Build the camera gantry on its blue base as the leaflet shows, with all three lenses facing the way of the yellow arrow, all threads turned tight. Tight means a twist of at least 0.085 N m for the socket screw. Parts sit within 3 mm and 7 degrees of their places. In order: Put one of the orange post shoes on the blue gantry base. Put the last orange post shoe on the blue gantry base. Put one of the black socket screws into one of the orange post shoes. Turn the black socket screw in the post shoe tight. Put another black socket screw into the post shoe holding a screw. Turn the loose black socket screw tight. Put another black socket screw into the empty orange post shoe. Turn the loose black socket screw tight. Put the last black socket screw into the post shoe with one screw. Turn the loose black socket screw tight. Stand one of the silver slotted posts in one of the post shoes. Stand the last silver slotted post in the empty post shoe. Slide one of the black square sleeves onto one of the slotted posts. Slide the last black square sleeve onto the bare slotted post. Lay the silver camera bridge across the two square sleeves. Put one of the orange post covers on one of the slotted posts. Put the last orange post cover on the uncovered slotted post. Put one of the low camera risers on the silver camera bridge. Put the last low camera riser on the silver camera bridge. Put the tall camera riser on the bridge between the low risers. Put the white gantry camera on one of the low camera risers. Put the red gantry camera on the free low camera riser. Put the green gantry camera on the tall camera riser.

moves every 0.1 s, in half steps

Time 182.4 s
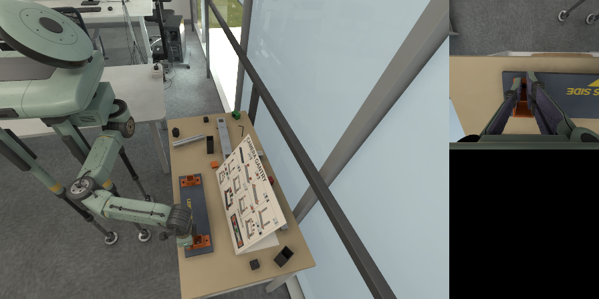C549 R470726318500600500476500597009e384673343

R502500496500408500500
R504500495500384500500e507496500
R505500497500398500494
R502500499500480500494
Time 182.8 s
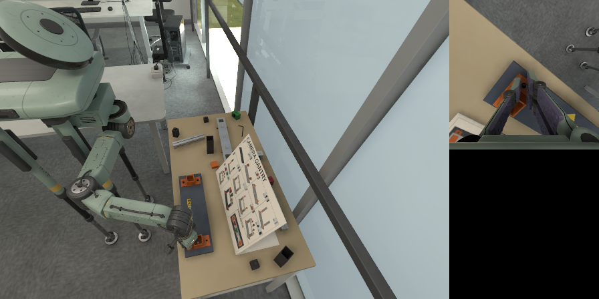C549 R471726317500600500417500556010e384673343

R498500504500570500490e499500498
R496502505500608500500
R496502505500604500500e494498499
R498502504500570500500
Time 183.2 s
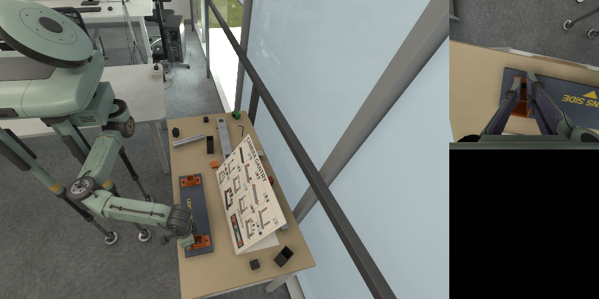C549 R470726318500600499468501595008e384673343

R500502503500518500510
R502502499500458500504
R502502496501408502500e504500499
R504502495501384502500
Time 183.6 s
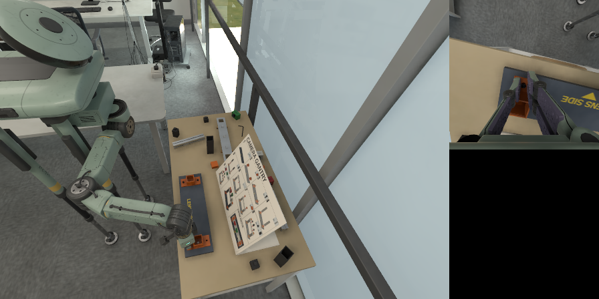C549 R470726318500600500447500585012e384673343

R504498495500396500488e507496500
R500500497499482498500
R497500502500568500500
R496500505500608500500e494498499
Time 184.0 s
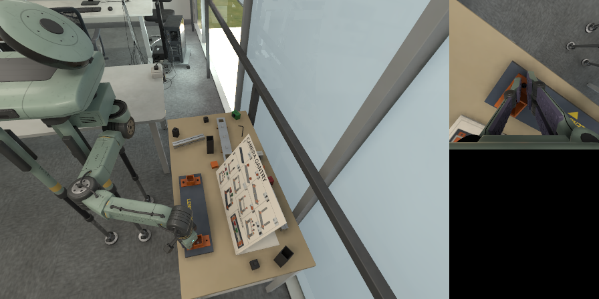C549 R471726317500600500433500574009e384674343

R496498505500606500500
R498498504500568500500
R498498501500520500510
R499498498500458500503e500494500
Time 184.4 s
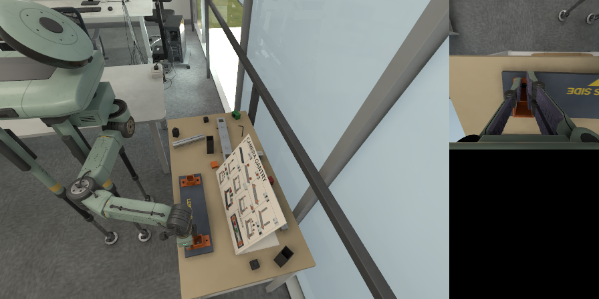C549 R470726318500600499477501597010e384674343

R502498496500408500500
R504500495500386500500e509500499
R504502495501400502487
R502500499500482500500
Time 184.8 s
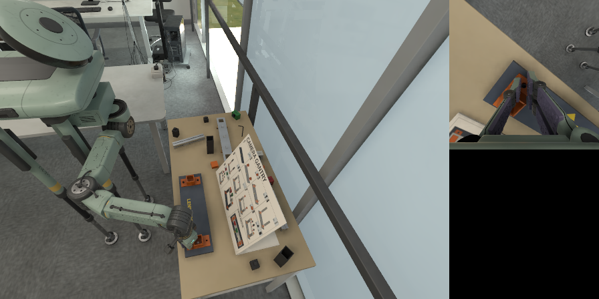C549 R471726317500600500418500557010e385673343

R498500504500568500500e496496501
R496500505500608500500
R497500507500606500500
R498500504500568500500e497498500
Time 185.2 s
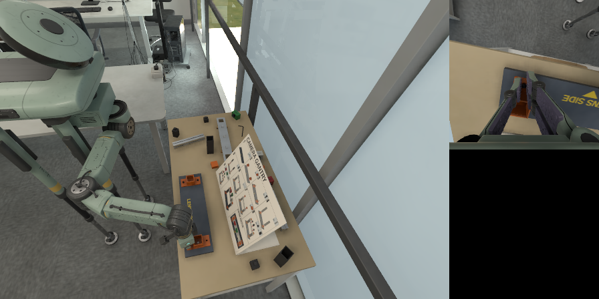C549 R470726318500600500468500595009e384673343

R500500503500518500510
R500500497500458500504
R502500496500408500500e504502499
R504502495500386500500
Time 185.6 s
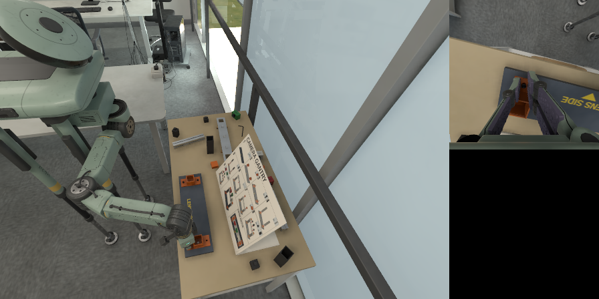C549 R470726317500600499446501584013e384673343

R504500495500398500487e507496500
R502500499500480500500
R497498502500570500500
R496498505500608500500e494498499
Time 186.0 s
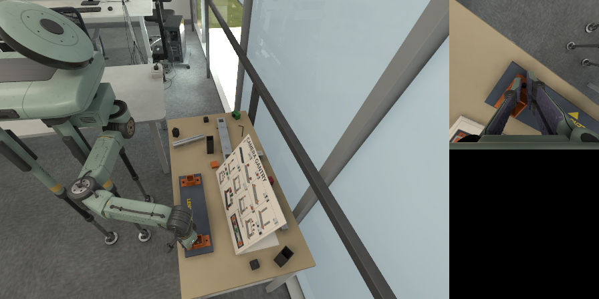C549 R471726317500600500433500574009e384674343

R496498505500604500500
R498498504502566499500
R498498501502520499510
R500498497500458500504e503492500
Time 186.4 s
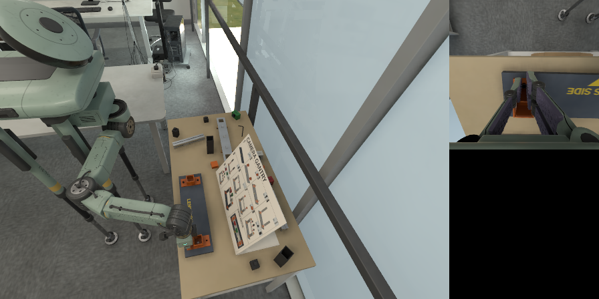C549 R470726318500600500476500597009e383674343

R502498496500408500500
R504500495500386500500e509500499
R505500497500388500500
R503502498498430501500
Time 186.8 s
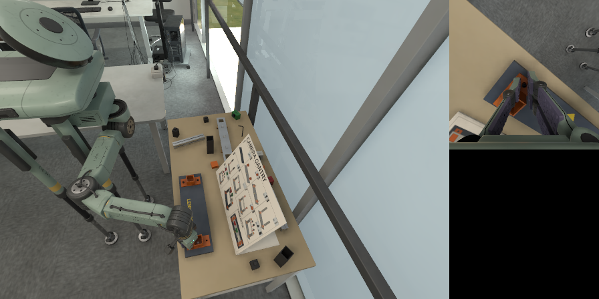C549 R471726317501600500416500554013e385673343

hold
R500498500500496500500
hold
hold
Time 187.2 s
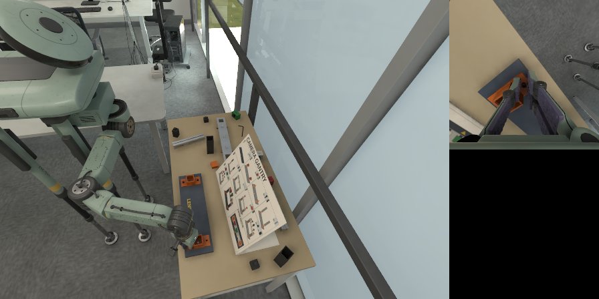C549 R471726317500600500411500545013e385673343

R498502501500550500487e497496500
R497502502500600500500
R495500503500616500500e494498499
R496500505500608500500
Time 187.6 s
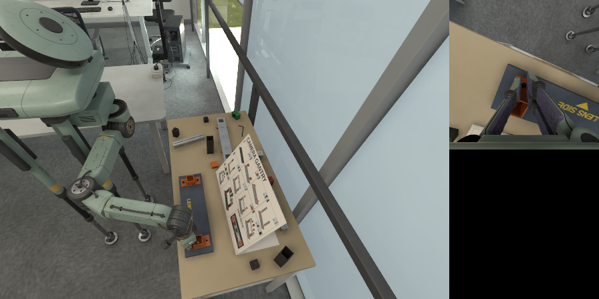C549 R470726317500600500450500587010e384673343

R498500504500568500500
R498500501500518500503
R500500497500458500500e502496499
R502498496500406500500
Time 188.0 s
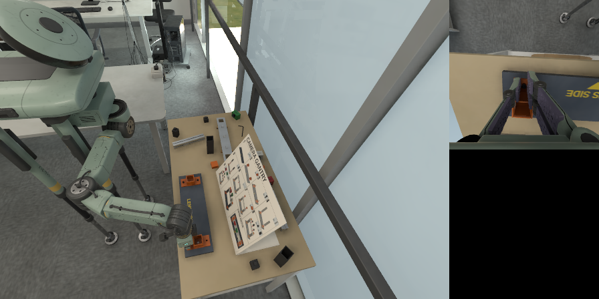C549 R470726318500600499465501594013e384673343

R504498495500386500500e507496500
R505502497501398502488
R502500499500480500500
R497498502500568500500e494498499
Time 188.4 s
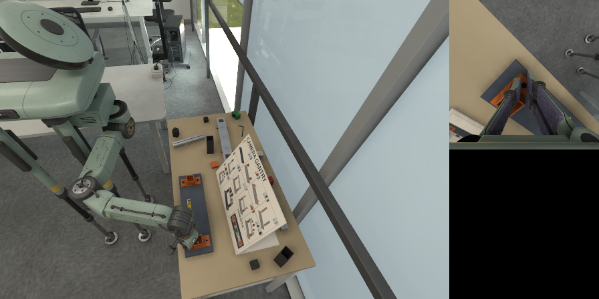C549 R471726317500600500420500560010e385674343

R495500503500608500500
R496500505500606500500e494496499
R498500504500568500500
R498500501500520500510
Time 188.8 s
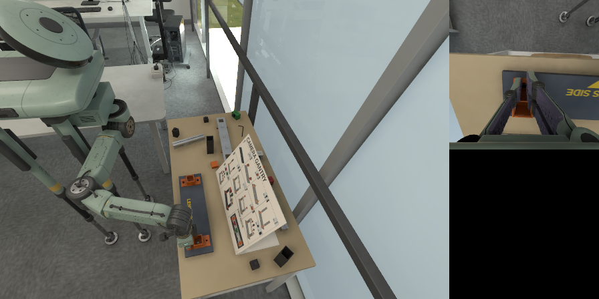C549 R470726318500600500477500597009e384673343

R500500497500456500503
R501498494500406500500e504500499
R504500495500388500500
R505500497500400500488e507498500
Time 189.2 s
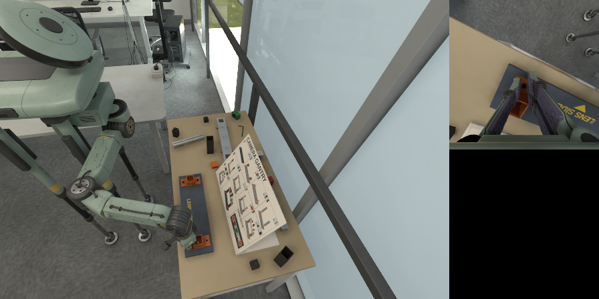C549 R471726317500600500429500571012e384673343

R503500500500480500500
R498498504500568500500
R496498505500606500500e494498499
R496498505500608500500
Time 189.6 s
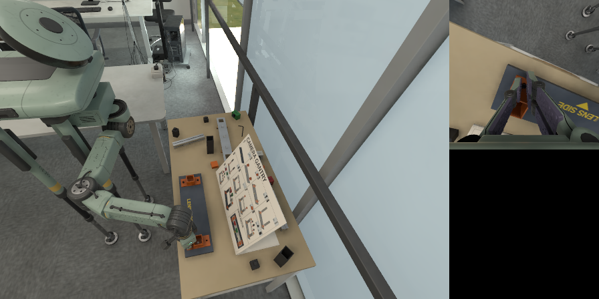C549 R470726317500600500450500587009e384673343

R498498504500568500500
R500498500500518500510
R502498499500458500504e503492500
R502498496500408500500
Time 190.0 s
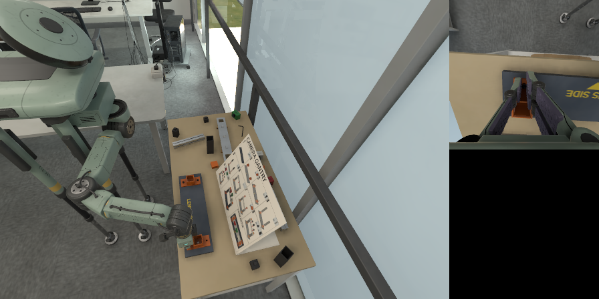C549 R470726318500600500464500593008e384673343

R504498495500386500500e509500499
R505498497500398500495
R500500500500480500495
R497502502500570500495e496498501
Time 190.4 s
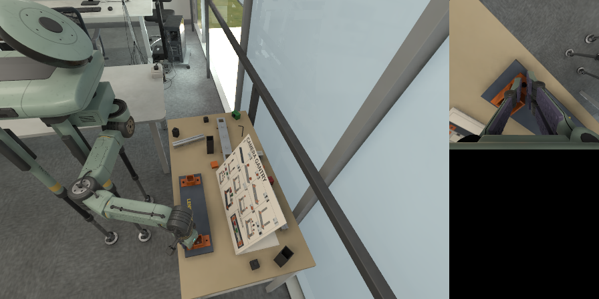C549 R471726317500600500420500559009e385674343

R495502503500610500500
R496502505500606500500e494498499
R498502504500570500500
R498502501500520500510
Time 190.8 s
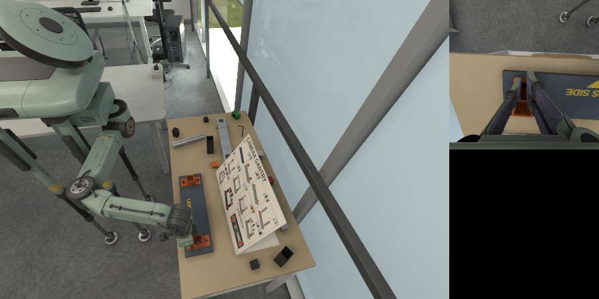C549 R470726318500600499477501597008e384673343

R500502497501458502504
R501502494501406502500e504500499
R504502495500386500500
R504498495499400498488e503496500
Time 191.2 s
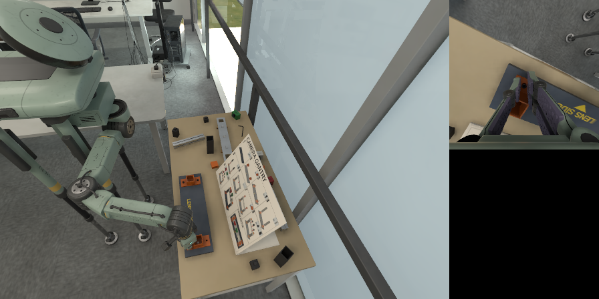C549 R471726317500600500437500578012e385673343

R502500499500480500500
R497500502500570500500
R496500505500606500500e494498499
R496498505500606500500
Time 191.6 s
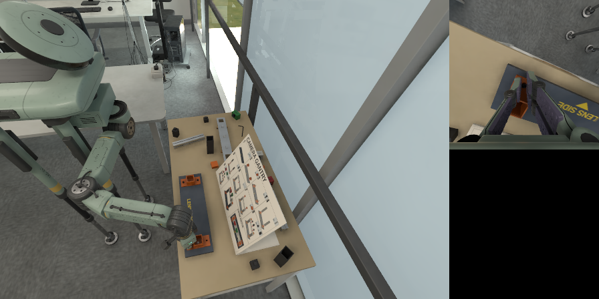C549 R470726317500600500449500586009e384673343

R498498504500570500500
R498498501500518500510
R500498497500456500503e500496500
R501498494500408500500
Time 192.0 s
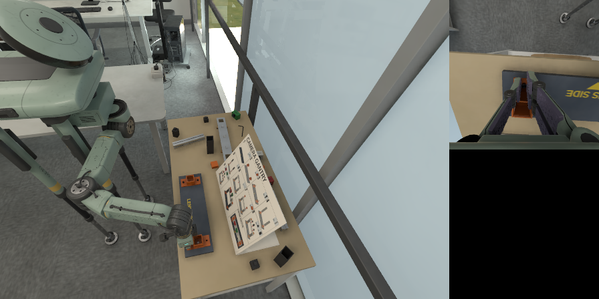C549 R470726318500600500464500593012e384673343

R504500495500388500500e507498500
R505502497500398500488
R502500499500478500500
R497498502500568500500e497498500
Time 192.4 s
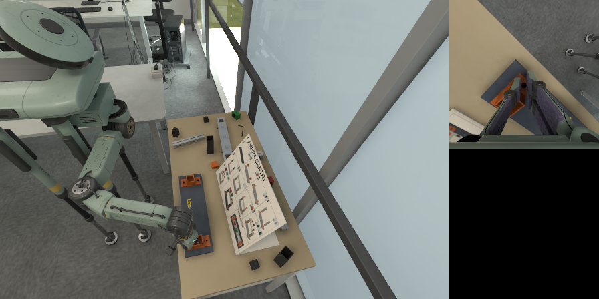C549 R471726317500600500420500560010e385674343

R496498505500608500500
R496498505500608500500e494496499
R498498504500566500500
R498498501500518500510
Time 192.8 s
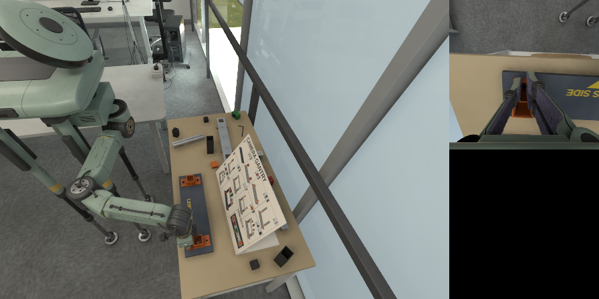C549 R470727318500600500477500597009e384673343

R500498497500458500503
R502498496500406500500e504498499
R504500495500386500500
R504500495500398500488
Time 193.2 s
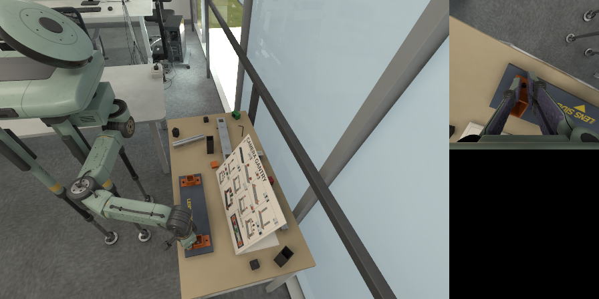C549 R471726317500600500429500570012e384673343

R502500499500482500500e502498499
R498500504500570500500
R496500505500608500500e494496499
R497500507500606500500
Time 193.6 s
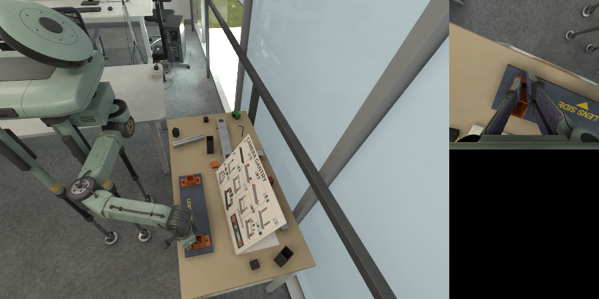C549 R470726317500600500451500587008e384673343

R498500504500566500500
R501500502500520500510
R502500499500458500504e503494500
R502502496500408500500
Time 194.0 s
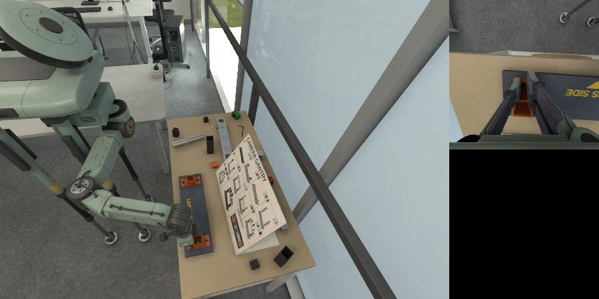C549 R470726318500600499473501596011e384673343

R503500493501384502500e507502500
R504498495500396500488
R502502499500482500500e500498500
R497504502500570500500
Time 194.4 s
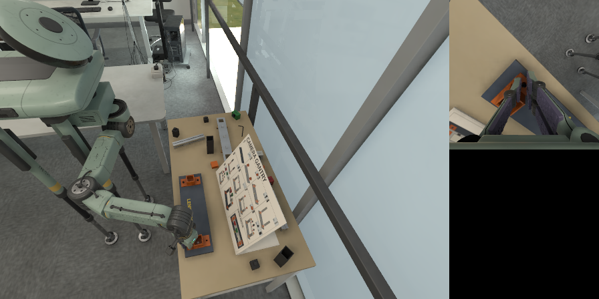C549 R471726317500600500420500560009e385673343

R496504505500608500500e493498500
R496502505500606500500
R498502504500568500500
R498502501500520500510
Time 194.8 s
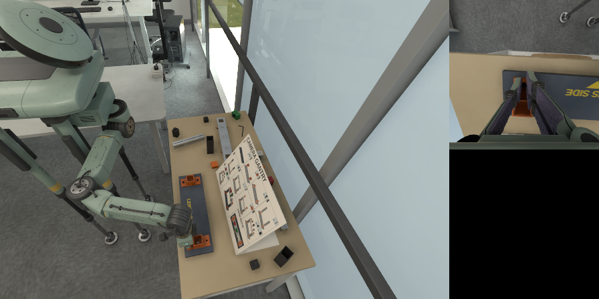C549 R470726318500600499476501597008e384673343

R500502497500460500504e504496499
R501502494501408502500
R504500495500384500500e509500499
R505500497500392500500
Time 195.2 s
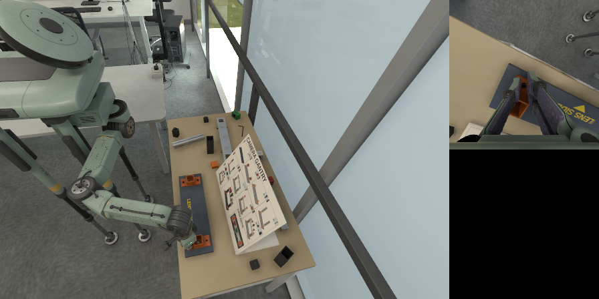C549 R471726317500600500428500570013e384673343

R503500498500434500500
R502500499500478500500
hold
hold
